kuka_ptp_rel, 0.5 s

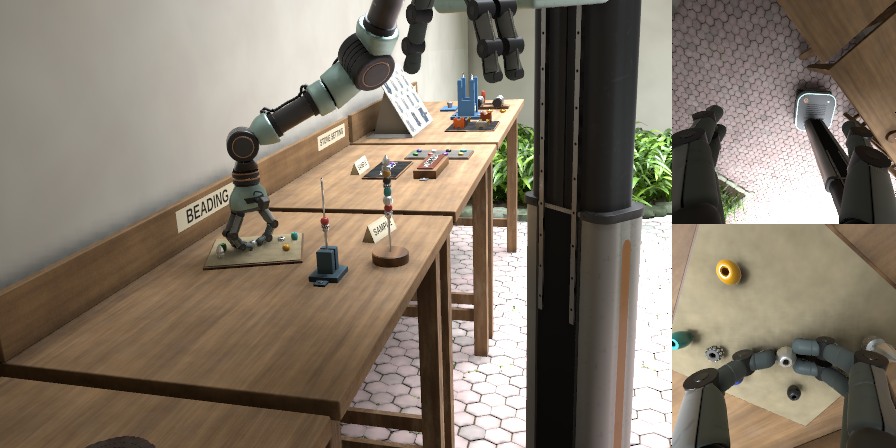R joints -5 37 64 42 -65 -29, 337 -530 8, 0 0 -100, 98 20 0, 16, tips 0 -17 129, 12 16 131, -12 16 130. L joints -18 137 122 123 -51 118, 411 361 448, 0 0 -100, 0 -100 0, 126, tips 0 75 145, 12 -74 147, -12 -74 147. Torso joints 926. Base. Camera 819 946 501, -41 -87 -28, -90 44 -7

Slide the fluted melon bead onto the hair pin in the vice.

R: GRIP(11.2)
R: SET_thumb({thumb_x 0.0, thumb_y 1.8, thumb_z -1.6})
R: SET_index({index_x 0.0, index_y -1.3, index_z -1.1})
R: SET_middle({middle_x 0.0, middle_y -0.1, middle_z -0.7})
